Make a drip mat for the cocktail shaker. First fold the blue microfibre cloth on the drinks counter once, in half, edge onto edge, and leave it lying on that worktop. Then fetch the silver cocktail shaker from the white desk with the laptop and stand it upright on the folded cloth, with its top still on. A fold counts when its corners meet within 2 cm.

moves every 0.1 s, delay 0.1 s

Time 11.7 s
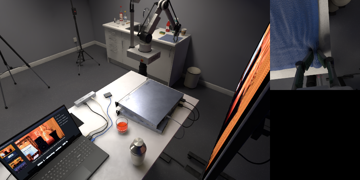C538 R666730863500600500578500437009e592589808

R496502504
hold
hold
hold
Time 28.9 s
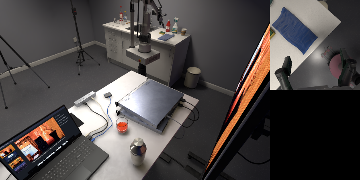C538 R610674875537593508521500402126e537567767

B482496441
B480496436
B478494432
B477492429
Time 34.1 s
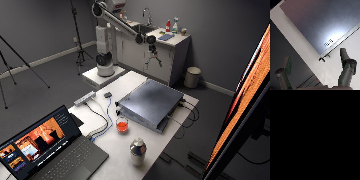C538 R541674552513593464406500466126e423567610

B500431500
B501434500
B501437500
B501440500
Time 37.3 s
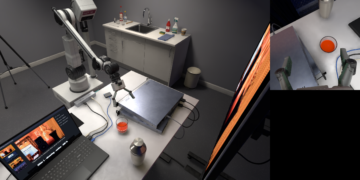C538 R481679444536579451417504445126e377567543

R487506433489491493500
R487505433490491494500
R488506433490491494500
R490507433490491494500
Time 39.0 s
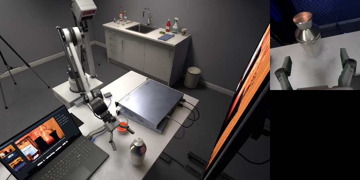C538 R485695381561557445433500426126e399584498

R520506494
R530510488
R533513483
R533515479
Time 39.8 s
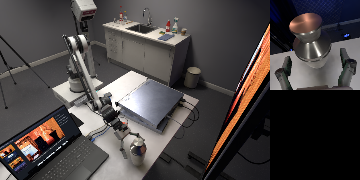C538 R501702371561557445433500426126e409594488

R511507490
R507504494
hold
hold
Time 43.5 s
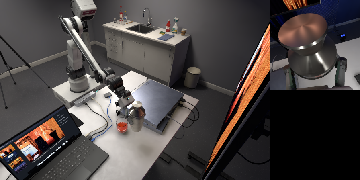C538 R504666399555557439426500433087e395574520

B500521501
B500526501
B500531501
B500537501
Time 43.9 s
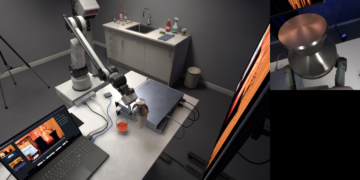C538 R510666405555557439426500433087e401574526

B499542501
B499547501
B500551501
B500555501
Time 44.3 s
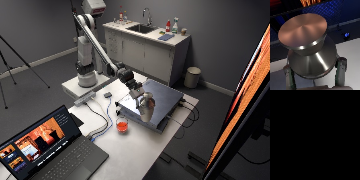C538 R521666420555557439426500433087e412574540

B500559501
B500563502
B500565502
B500568502
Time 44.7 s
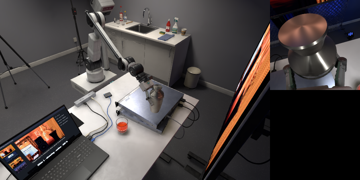C538 R539666440555557440426500432087e429574560

B500570501
B500571501
B500572502
B500573502
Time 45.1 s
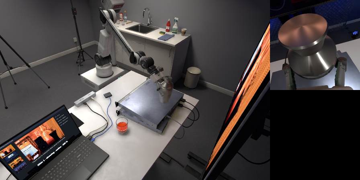C538 R556666461556557440427500432087e449574584

B500573502
B501573502
B501572502
B500570501
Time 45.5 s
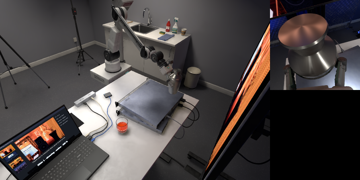C538 R577666487556557440427500432087e469574609

B500568501
B501566502
B501564502
B501560501
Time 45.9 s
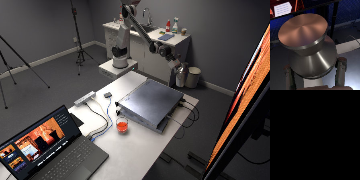C538 R600666514556557440427500431087e488574633

B501556501
B501553501
B501549501
B500544501
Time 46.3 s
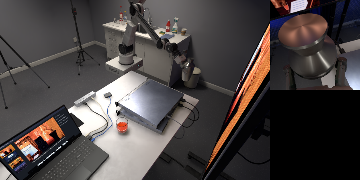C538 R617666534556557441428500431087e505574652

B500538501
B501533501
B501528501
B500522501
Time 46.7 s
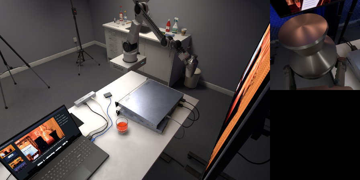C538 R628666548557557441428500431087e516574666

B500516500
B501511500
hold
B500501503
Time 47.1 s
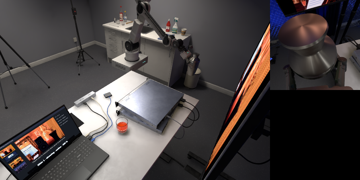C538 R633666554557557441428500431087e521574672

B500501507
B500502513
B500504520
B500505526
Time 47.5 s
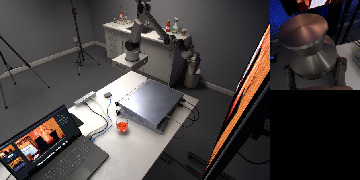C538 R636666556558557442429500430087e522574673

B500506531
B501507537
B501508542
B501509548
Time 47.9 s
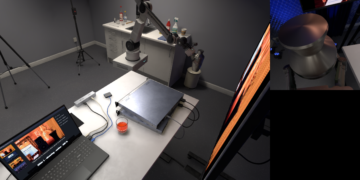C538 R651666574563557448436500423087e526574678

B502510553
B502511557
B503512561
B504513566
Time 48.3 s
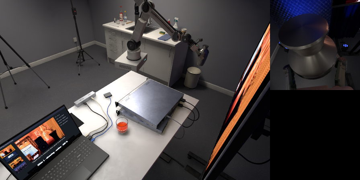C538 R673666605570557458449500414087e533574688

B505514569
B506515573
B507516576
B509516578
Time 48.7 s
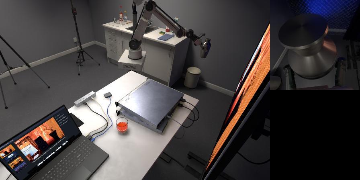C538 R696666650578557474468500405087e541574702

B511516580
B512516582
B513516584
B514515585
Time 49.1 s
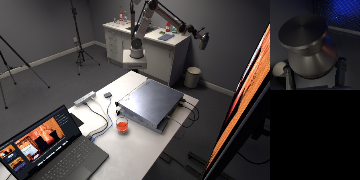C538 R711666707582557493492500400087e549574720

B515515585
B516514584
B517512584
B517510584
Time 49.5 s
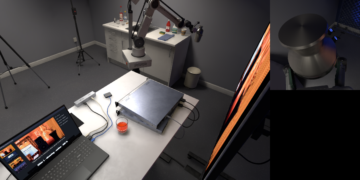C538 R714666769581557514518499402087e554574740

B517509582
B517508580
B517507578
B516505576
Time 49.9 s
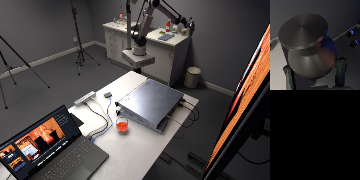C538 R705666819575557532539499408087e556574758

B515503573
B514503569
B513502565
B512501562
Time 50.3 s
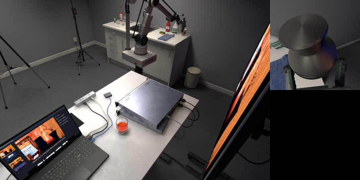C538 R683666872565557550561500421087e554574772

B511501557
B510500552
B508499547
B507499542
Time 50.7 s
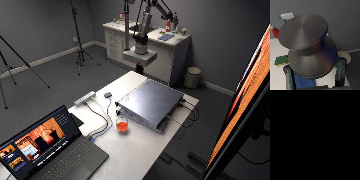C538 R663666900556557560573499432087e551574782

B506499537
B505499532
B504500526
B503500519
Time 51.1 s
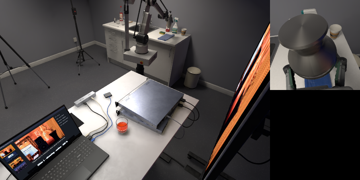C538 R643666920548557567582500442087e549574788

B502499513
B501499507
hold
hold
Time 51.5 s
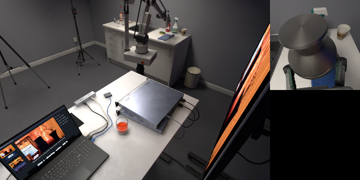C538 R636666926545557569584500446087e548574789

hold
R503511498
R507524496500501500500
R511540493500502500500
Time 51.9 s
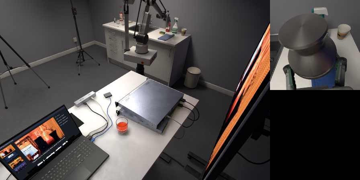C538 R636667926544557569584500446087e548574790

R513551492500503500500
R512559492
R511562493499502501500
R508557495
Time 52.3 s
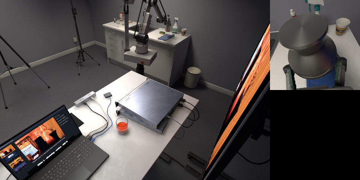C538 R640683923547556568583500444087e554579797

R505550496
R503538498
R501527498
R500515499
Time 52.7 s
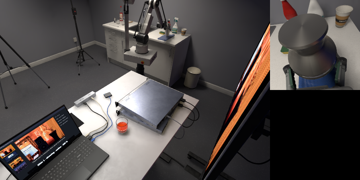C538 R643702922547557567582500443087e562586807

hold
hold
hold
hold
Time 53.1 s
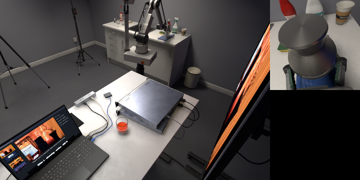C538 R643706922547558567582500443087e563588809

hold
R500500500
R500502500
R500504500
R500505500
R500505500
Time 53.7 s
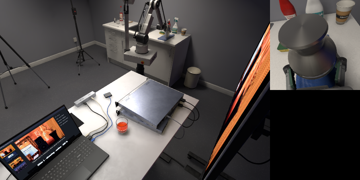C538 R643707922547558567582500443087e564588809

R500506500
R500506499
R500506499
R500499500
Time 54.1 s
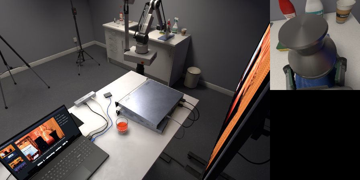C538 R643708922547557567582500443087e564589810

hold
hold
hold
hold
hold
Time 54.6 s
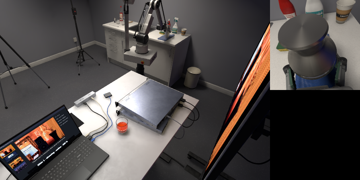C538 R643708922547558567582500443087e564589810

R500500500500500500537
hold
hold
hold
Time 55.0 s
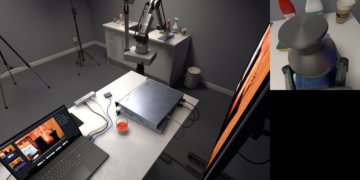C538 R643708922547558567582500443102e564589810

hold
hold
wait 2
R493496491
R486492480
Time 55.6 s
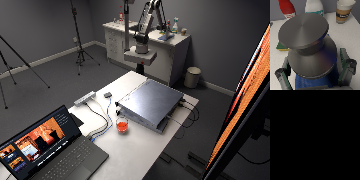C538 R643708922547558567582500443126e564589810

R478485468
R474482462
R471479459497500502500
R470478458494500504500
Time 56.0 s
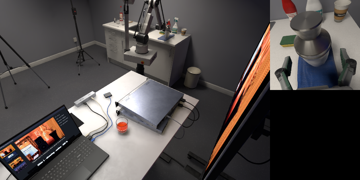C538 R637704913547558567582500443126e559583803

R470476458491500506500
R472476459490500507500
R476479465490500507500
R481483472492500506500
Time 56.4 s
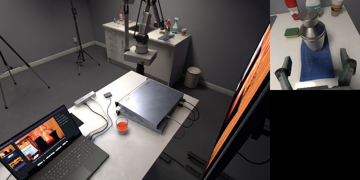C538 R626696898543566562582500443126e548573787

R489490484495500504500
R495495492
hold
hold
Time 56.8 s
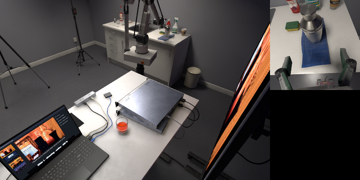C538 R621691891539573557582500443126e542570778

hold
hold
hold
hold
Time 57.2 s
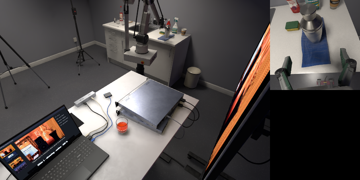C538 R621691891539573556582500443126e542570778

hold
hold
hold
hold
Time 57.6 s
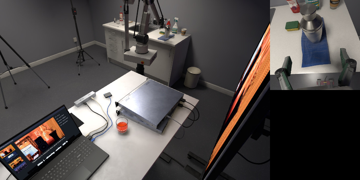C538 R621691891539573556582500443126e542570778

done
